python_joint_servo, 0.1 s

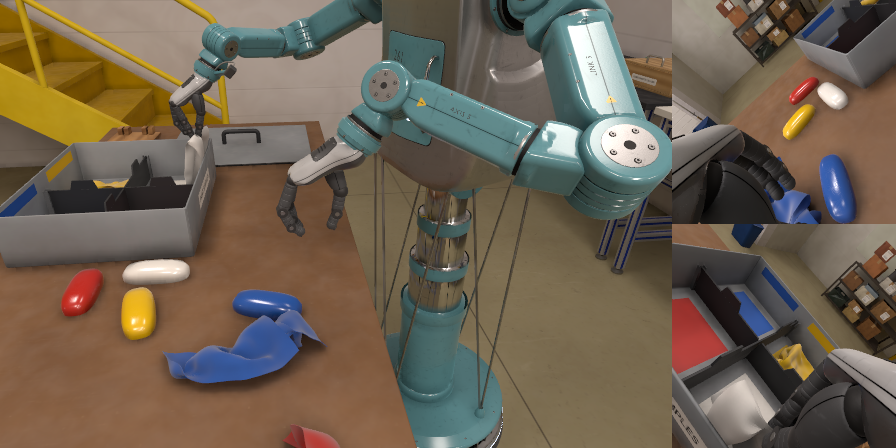R joints 40 56 -40 102 44 -69 39, 512 -345 159, -6 0 -100, 100 -7 -6, 0, tips 14 37 126, 17 51 126, 4 51 126. L joints 26 54 -37 132 33 -78 45, 408 225 172, 0 0 -100, -98 20 0, 34, tips 15 -22 124, 21 -72 126, 4 -71 125. Torso joints 398. Base. Camera 620 813 510, -34 -81 -48, -92 39 0
right.servo_j([0.699, 0.977, -0.706, 1.782, 0.762, -1.212, 0.672])
right.gripper.move(0.000)
right.move_thumb(0.014, 0.037, 0.126)
right.move_index(0.017, 0.051, 0.126)
right.move_middle(0.004, 0.051, 0.126)
left.servo_j([0.460, 0.948, -0.647, 2.307, 0.584, -1.359, 0.778])
left.gripper.move(0.034)
left.move_thumb(0.015, -0.022, 0.124)
left.move_index(0.021, -0.072, 0.126)
left.move_middle(0.004, -0.071, 0.125)
torso.move(0.398)
base.move(0.000, 0.000, 0.000)

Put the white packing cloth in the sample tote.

right.servo_j([0.673, 0.985, -0.706, 1.804, 0.749, -1.208, 0.699])
right.move_thumb(0.017, 0.061, 0.117)
right.move_index(0.019, 0.036, 0.120)
right.move_middle(0.005, 0.043, 0.122)
